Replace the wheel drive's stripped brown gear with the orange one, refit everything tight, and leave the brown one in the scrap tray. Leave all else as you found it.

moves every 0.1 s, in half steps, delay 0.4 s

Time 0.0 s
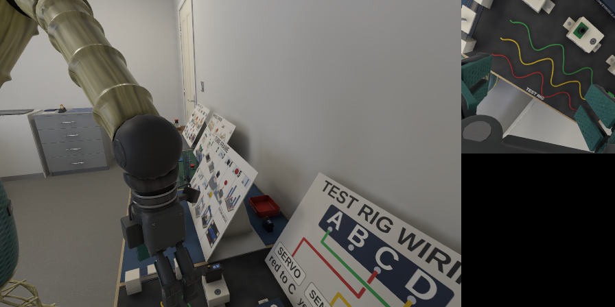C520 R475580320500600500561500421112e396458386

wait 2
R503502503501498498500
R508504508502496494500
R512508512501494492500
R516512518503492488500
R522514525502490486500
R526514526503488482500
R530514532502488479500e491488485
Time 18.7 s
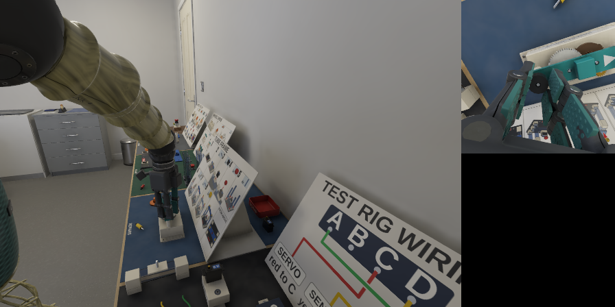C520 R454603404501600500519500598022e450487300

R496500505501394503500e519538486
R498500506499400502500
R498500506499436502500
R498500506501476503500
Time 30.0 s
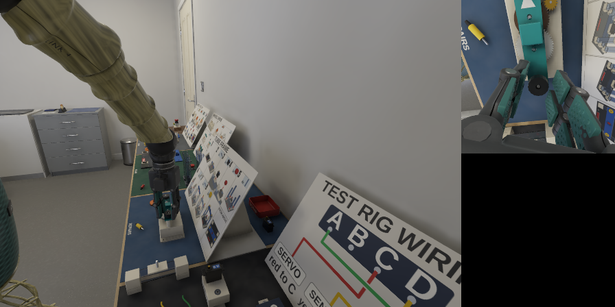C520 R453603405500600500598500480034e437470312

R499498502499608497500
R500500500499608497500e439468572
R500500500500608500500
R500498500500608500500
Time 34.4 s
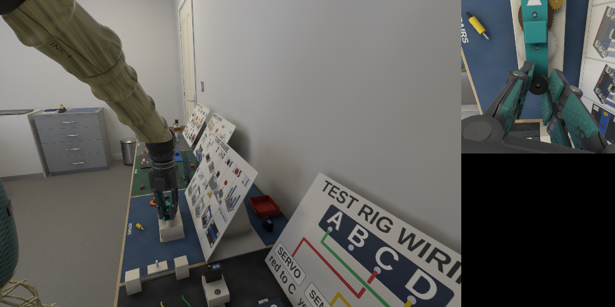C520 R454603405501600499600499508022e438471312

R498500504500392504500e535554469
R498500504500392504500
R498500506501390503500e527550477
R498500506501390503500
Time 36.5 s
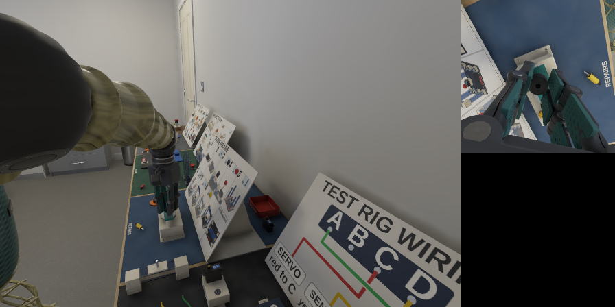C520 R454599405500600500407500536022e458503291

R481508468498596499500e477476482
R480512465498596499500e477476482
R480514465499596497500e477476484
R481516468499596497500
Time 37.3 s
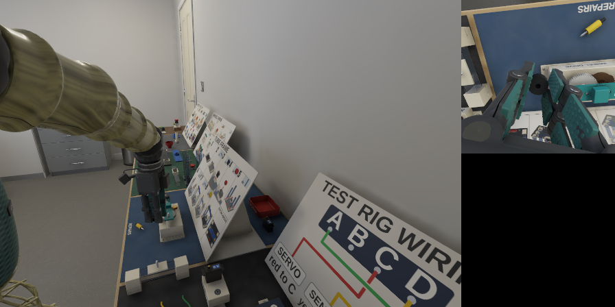C520 R447600393500600500516500599022e449493283

R489528485500596500500e481464525
R492530488501598498500e482462533
R493532491499596497500e484462543
R494538493498596499500e486462555
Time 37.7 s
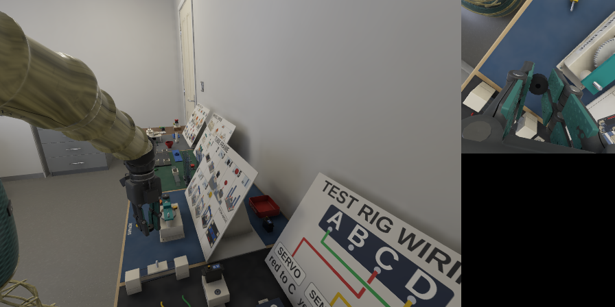C520 R443605387500600500577500564022e444487283

R497540497500590500500e488464560
R499536497500556500500e499482549
R498532499500520500500e508498532
R500526500e511506520
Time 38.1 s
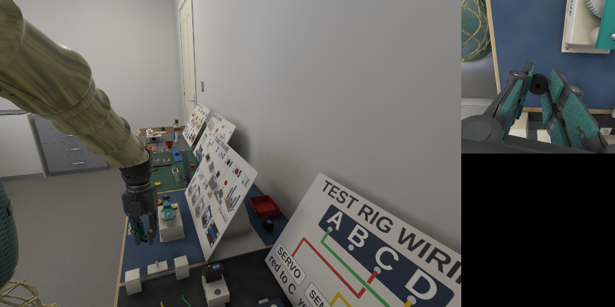C520 R442612384500600500600500497022e440479290

R500518500501500498515e510506513
Re504502506
hold
R500500500
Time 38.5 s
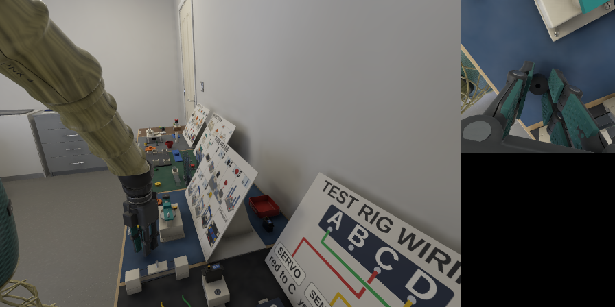C520 R441619383500600500590500456022e440475301

hold
hold
hold
R499484502
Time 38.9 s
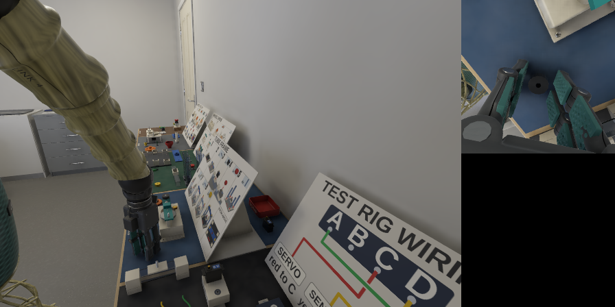C520 R441622383500600500590500455037e441476302

R499466502500508500505
R500448506500542500500
R499440513500578500500e448450506
R500440526498596499500e442442530
R500446537498602499500e438438554
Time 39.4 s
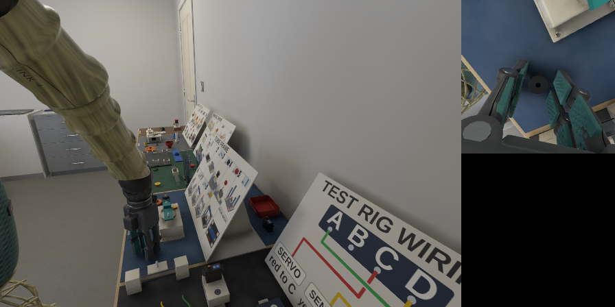C520 R441621384500600500590500456037e440475302

R501454548500602500500e439440574
R503462555500602500500e440446586
R502468562500600500500e442454597
R504474569500602500500e441460605
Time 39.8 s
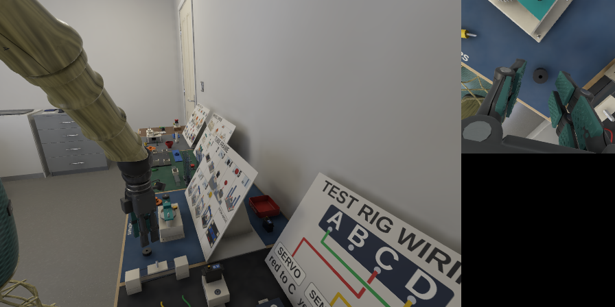C520 R441609386500600500558500419042e430465303

R505478576501602498500e443468610
R504482580501602498500e442476612
R503484581501602498500e439484613
R504488578500600500500e438492613
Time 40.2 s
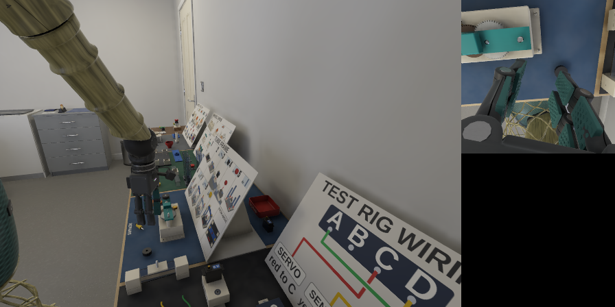C520 R442600398500600500486500401042e416453321

R503492575500600500500e437498610
R503498571501600498500e438504606
R503510560501600498500e441512603
R502524546501592498500e452520595
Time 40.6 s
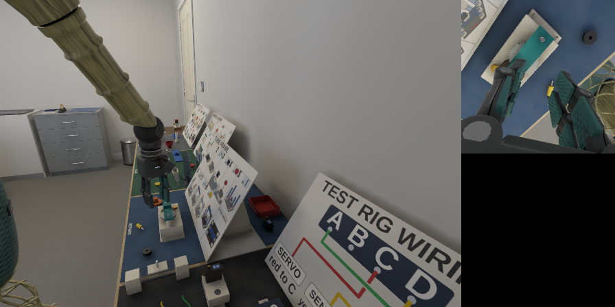C520 R443596415500600500421500439042e403448346

R502538527501558498500
R501542507501520498471
R502528496
hold
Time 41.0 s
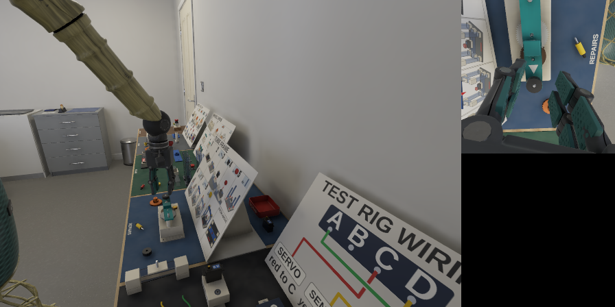C520 R443596430500600500400500510042e390448370

hold
R500498500
hold
hold
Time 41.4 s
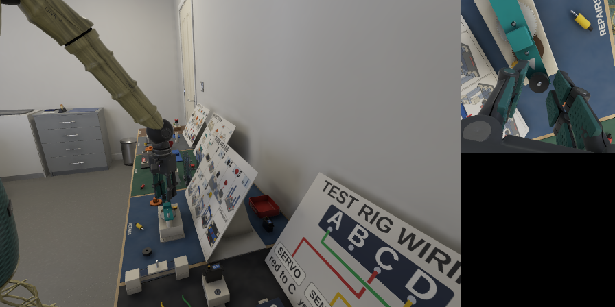C520 R444603433500600500406500535026e388453381

hold
R499498502500492500500
R499498502500454500500
R497498501499414502500e560498449
R497498501501394503500
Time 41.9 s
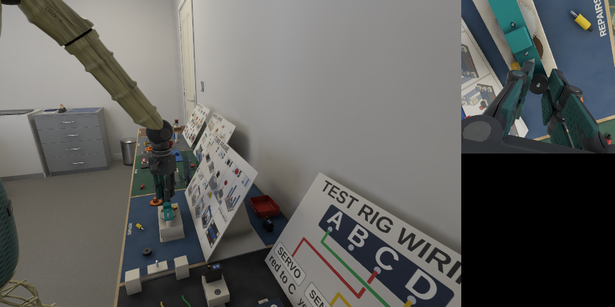C520 R444604433500600500406500535022e388453380

R497498501501390503500
R497498501500390504500e581516430
R497498501500390504500
R497498501502390505500e589526427
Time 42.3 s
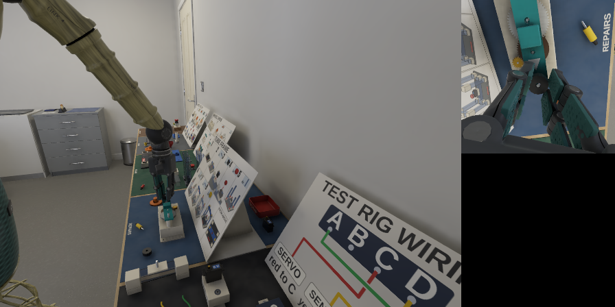C520 R444603433501600499400501503022e394452376

R497498503500390504500
R497498503500390504500e587540432
R497498503500390504500
R497498503500392504500e585550436
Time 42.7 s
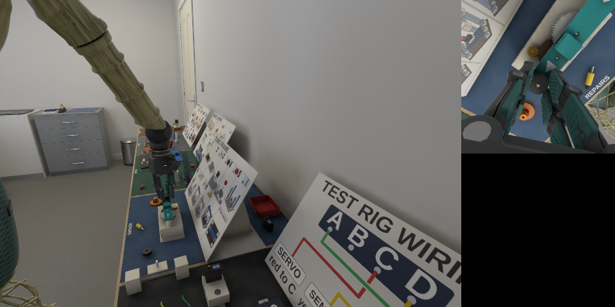C520 R444603433502600499429501429022e408454363

R497498503500392504500
R497498503500390504500e575556445
R496498505500390504500
R496498505501390503500e565560454
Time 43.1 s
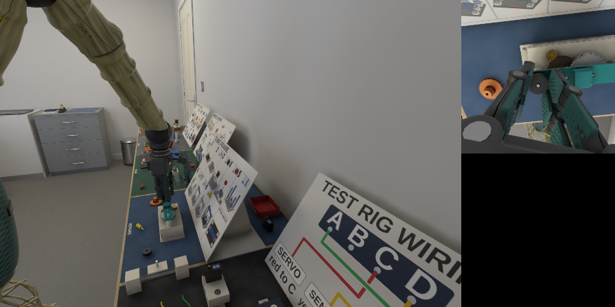C520 R444603433501600500503500400022e425461350

R496498505501390503500
R496498505500390504500e556560460
R496498505500390504500
R496498505502390505500e546556467
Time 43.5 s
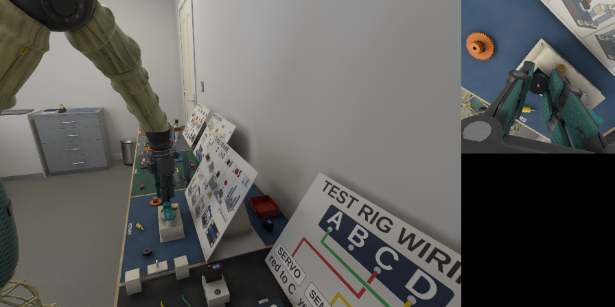C520 R444604433501600499574499433022e439472339

R496498505503390503500
R496498505503390503500e539554473
R495498507500390504500
R495498507500388504500e534552482
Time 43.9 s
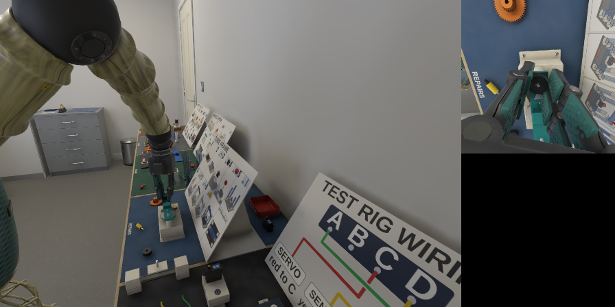C520 R444604433501600499600499507022e450483332

R495498507500390504500e530550480
R495498507500390504500e527546483
R495498507500390504500e524540484
R495498507501390503500e522540490
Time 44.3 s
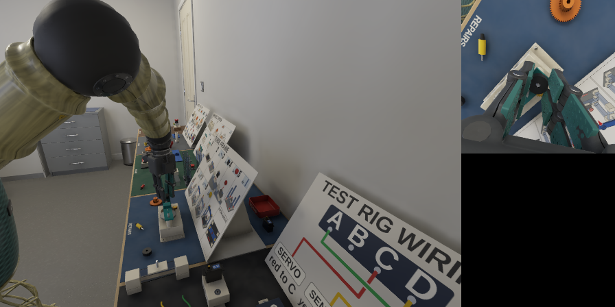C520 R444604433501600499563500578022e458493327

R495498507501390503500e520538489
R495498507501392503500e518536492
R495498507500394504500e516534494
R495498507500396504500e515532495
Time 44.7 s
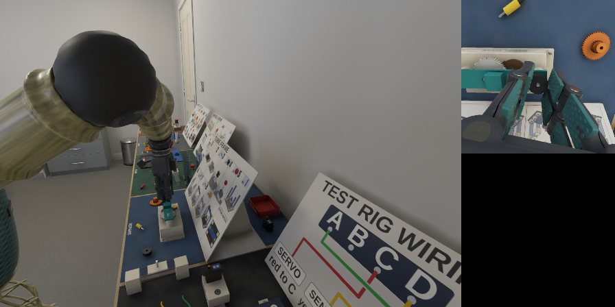C520 R444604433501600499487501599022e463502324

R495498507501400503500e513530495
R495498507501430503500
R495498507501470503500
hold
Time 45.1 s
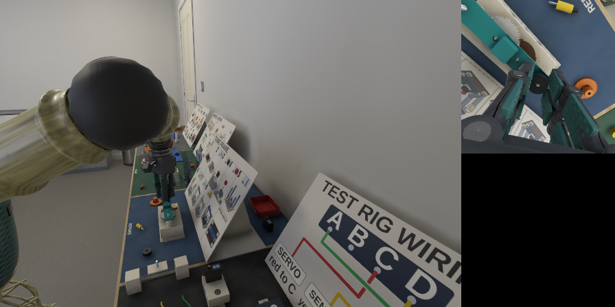C520 R444604433501600499420501559022e467509322

hold
R495498507504500502512
hold
hold
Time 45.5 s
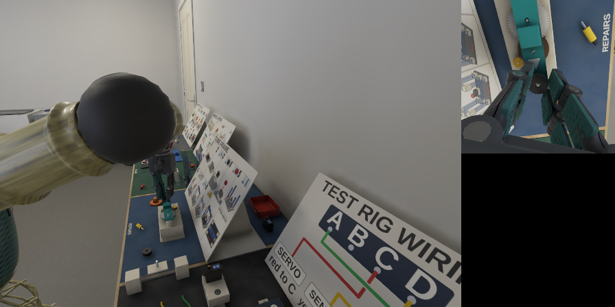C520 R444604433501600499401501513022e468513321

hold
R500500500500504500500
R500500500500536500500
R499500502500576500500e492482503
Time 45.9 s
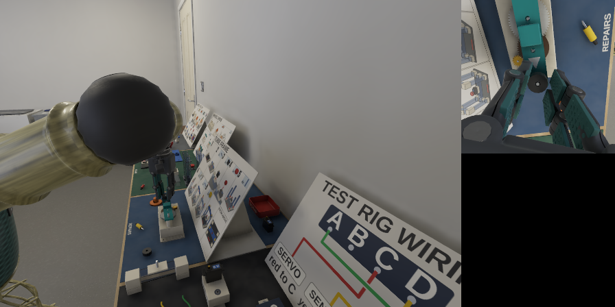C520 R444603433500600500401501513034e468513321

R498498499500598500500
R498498499500604500500e487472505
R500498500501604498500
R500500500499602497500e487474510
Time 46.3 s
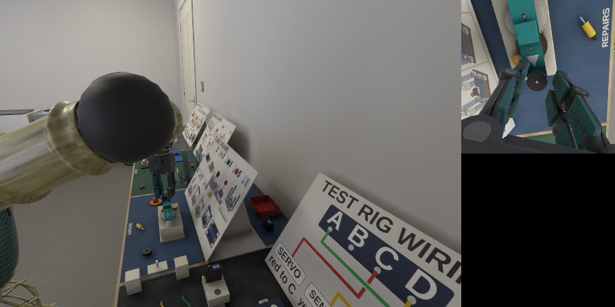C520 R444604434500600500403500523034e468512321

R500500500498604499500
R500502500500608500500
R499498502501608498500e478460510
R498498499501608498500
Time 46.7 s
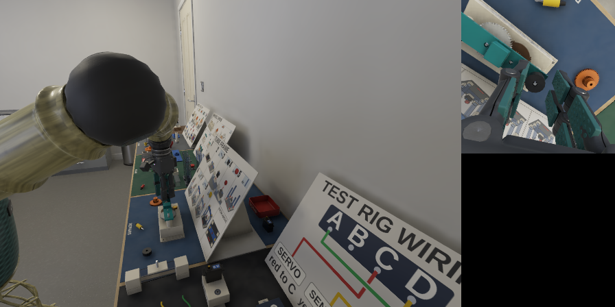C520 R443603434500600500445500584034e465506322

R498500499500608500500e478462512
R500500500500610500500e476462516
R500498500498610499500
R500498500499608497500e467454521
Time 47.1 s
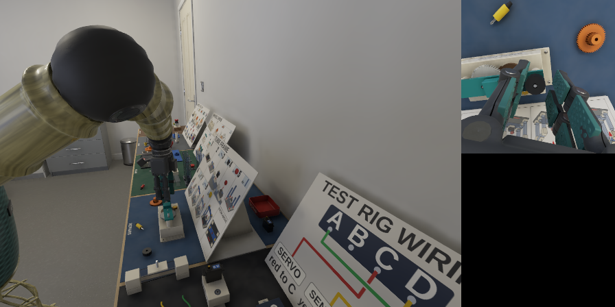C520 R444603434500600500521500598034e461499325

R498498499499608497500
R498500499500608500500e462454523
R500498500501608498500e459452526
R500500500499610497500
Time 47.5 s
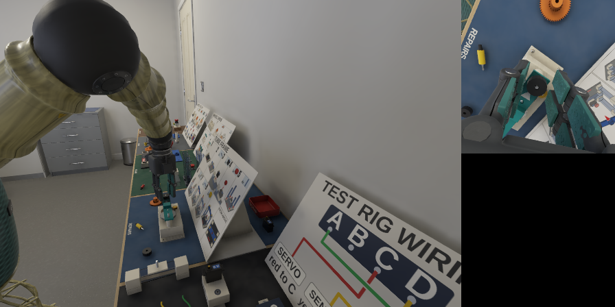C520 R444604433500600500586500552034e456490328

R500500500498608499500e450448536
R499498502500608500500
R500498500501608498500e442450541
R498500499499608497500
